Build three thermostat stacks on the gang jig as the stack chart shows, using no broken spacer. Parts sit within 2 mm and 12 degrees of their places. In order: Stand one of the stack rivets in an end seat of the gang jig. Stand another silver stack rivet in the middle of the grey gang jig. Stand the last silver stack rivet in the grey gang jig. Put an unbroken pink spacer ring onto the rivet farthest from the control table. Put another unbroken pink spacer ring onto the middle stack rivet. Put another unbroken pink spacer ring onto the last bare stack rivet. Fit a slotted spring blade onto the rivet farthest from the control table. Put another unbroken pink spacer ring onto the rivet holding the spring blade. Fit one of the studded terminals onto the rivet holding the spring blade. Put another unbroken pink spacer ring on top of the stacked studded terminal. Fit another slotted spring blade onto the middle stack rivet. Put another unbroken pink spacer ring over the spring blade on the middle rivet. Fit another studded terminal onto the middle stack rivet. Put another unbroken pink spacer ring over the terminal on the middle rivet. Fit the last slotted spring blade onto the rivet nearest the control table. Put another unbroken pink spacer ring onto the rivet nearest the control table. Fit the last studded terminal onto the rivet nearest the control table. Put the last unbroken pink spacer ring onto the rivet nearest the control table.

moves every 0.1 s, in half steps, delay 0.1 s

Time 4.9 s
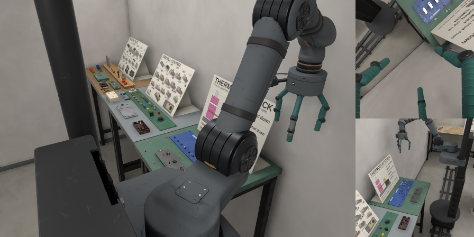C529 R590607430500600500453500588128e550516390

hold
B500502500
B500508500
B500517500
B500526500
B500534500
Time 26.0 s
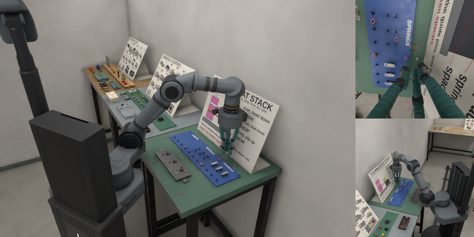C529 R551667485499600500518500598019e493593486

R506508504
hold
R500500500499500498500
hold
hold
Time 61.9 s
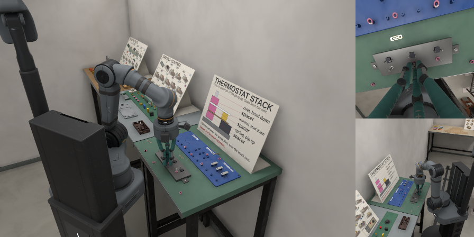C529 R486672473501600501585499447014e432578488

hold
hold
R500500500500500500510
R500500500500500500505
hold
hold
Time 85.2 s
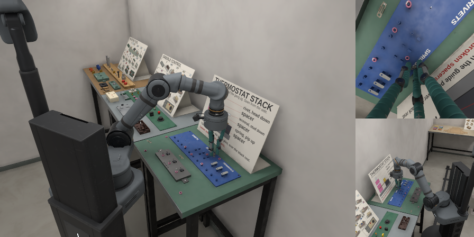C529 R538673493500600501461499592019e479593491

R496502497500428500500
R496502497500432500500
R496502497501458502500
R498500496500484500500
R501484497
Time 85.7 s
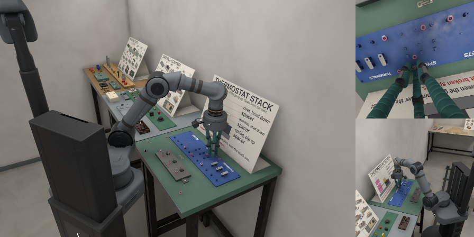C529 R537673492500600501417499555019e479591491

R502468499499498498500
R507468496496492491500
R510478493494486483500
R512486492491482478500
R512490492491482478500
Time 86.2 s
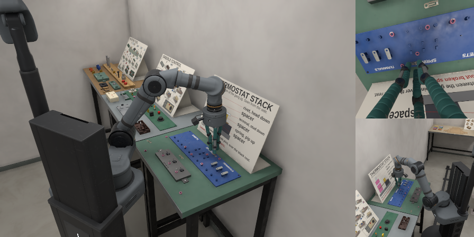C529 R538668492507600498413507549019e474589491

R514494491489482478500
R514496491490482480500
R512496492491484482500
R508498494490488485500e474502502
R507500496492492488500
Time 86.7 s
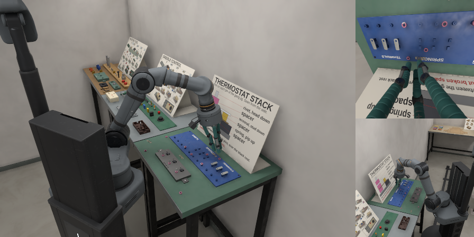C529 R541666489526596493409527533019e464586492

R505500497496494491500
hold
hold
hold
R501506502498492501481
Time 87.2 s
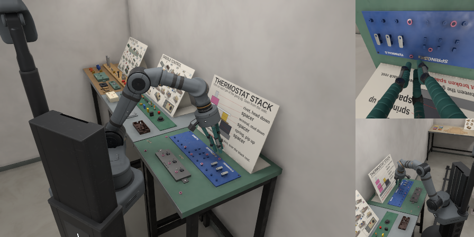C529 R542666488533594491410534528019e460587492

R501512502498484501500
R501516502500478500500
R499518503500476500500
R499518503500478500500
R501518502500482500500
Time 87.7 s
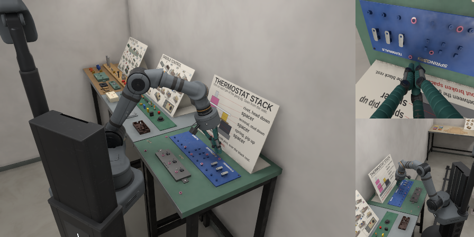C529 R543669489534594494407534516002e460587491

R501516502500488500500
R499516503
R495508509
R490506516
R484506528
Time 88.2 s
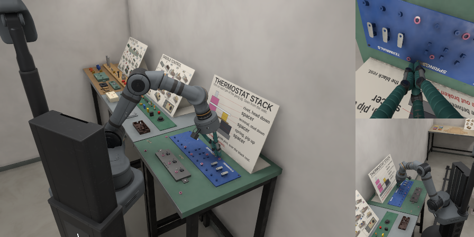C529 R542673490534594498406534505002e461587490

R478504537
R473506544
R470506548
R469506551
R471506550
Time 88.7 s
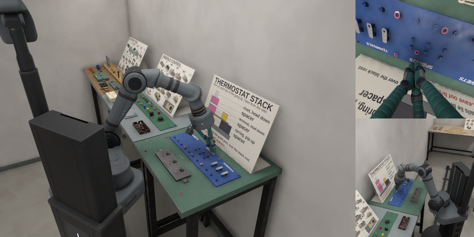C529 R537673499535594498406535505002e456586493

R471506550
R471506550
R469506551
R471506550
R474506544
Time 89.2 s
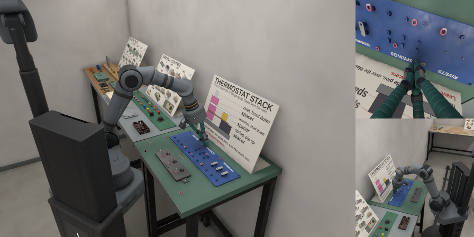C529 R530673511534594498406534505002e450586497

R478504537
R484504530
R486504522
R493504512
R496502506
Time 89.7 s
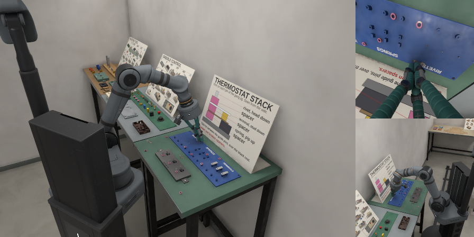C529 R524673519534594498406534505002e447586499

R497490504500496504500
R498478501499492507500
R500480500
R502492499501498502500
R500500500
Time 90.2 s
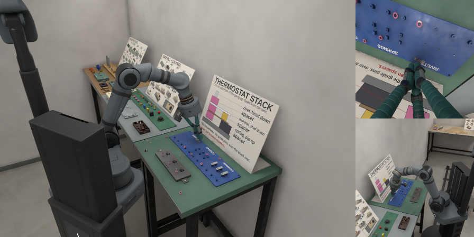C529 R524670520531595499405531502002e448585499

hold
R500500500501498502500
R498498501499492507500
R496496502497482517500
R495494503498470528500
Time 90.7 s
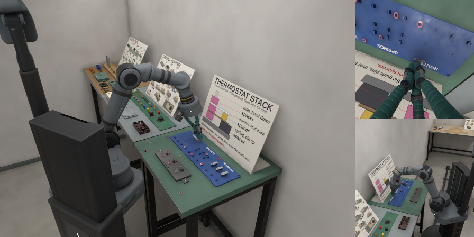C529 R524669520529596500404529499002e449585499

R495492503499460534500
R493490504503454538500
R491490504506452539500
R493490504510454539500
R493492504513456536500
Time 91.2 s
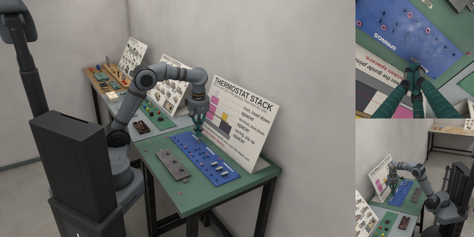C529 R522667521499600505407500464002e467587501

R495492503513462531500e574524497
R495494503512468525500
R495496503511476519500
R496498502509484514500
hold
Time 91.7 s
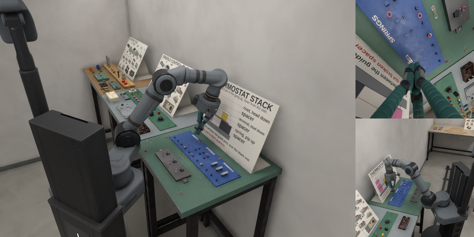C529 R520665522472596510424484436002e485592500

R497500499501498502500
R499500498
hold
R502502499
R501512493500498500500
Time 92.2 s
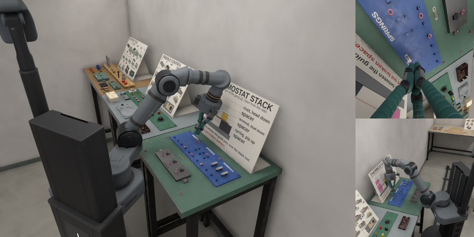C529 R520665522467594511429483432002e487593500

R500524487
R501532484500498500500
R501532484
R502526490499498498500
R499518498
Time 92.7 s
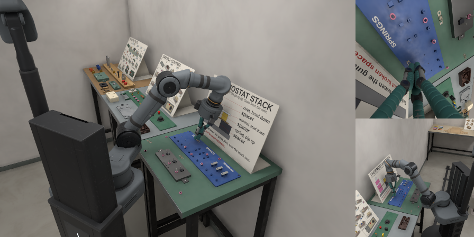C529 R520671519467594510430483431002e488594499

R494510510
R487504520
R480504532
R474504542
R469504551
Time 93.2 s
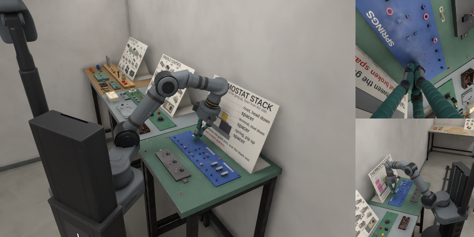C529 R519673521468594510430483431002e486594501

R467504556
R464504558
R464504558
R467504552
R474506544
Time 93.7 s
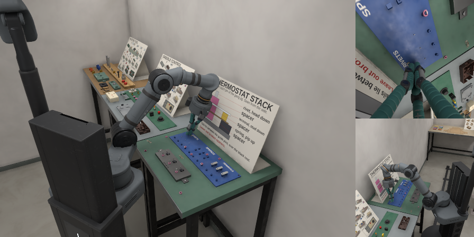C529 R510673535468594510430483431002e480594507

R480504532
R485504525
R491504513501500502500
R496502506
R499492503501498497500
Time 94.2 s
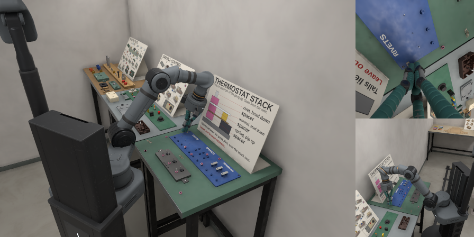C529 R505673542468594510430483431002e477594510

R500480504499494494500
R500478509498488483500
R500488513497482475500
R497494517495480471500e442492513
R499496516495480471500
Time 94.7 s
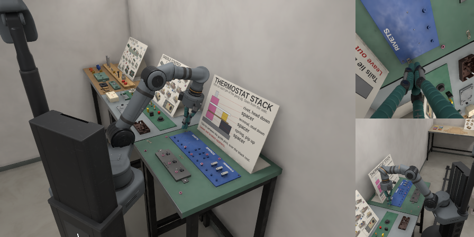C529 R505669544475596508433489427002e471591511

R501496515496482473500
R502496513495484480500
R502500508496488487500
R503502505497492490500
R499502503499496494500
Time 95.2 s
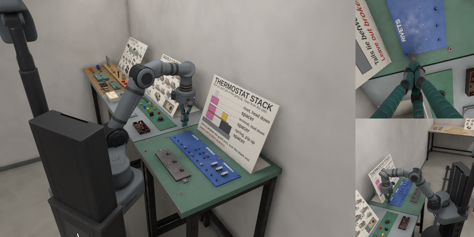C529 R505668548496600501445499417002e459590513

hold
R500500500
hold
R500500500500500500515
R500500500
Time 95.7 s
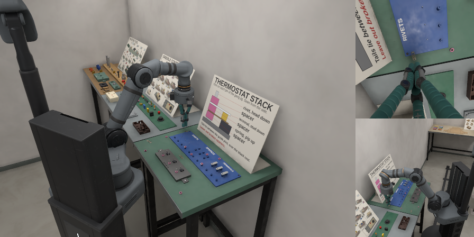C529 R505669548500600500447500415002e458589513

hold
hold
hold
hold
R500502500
R502508495
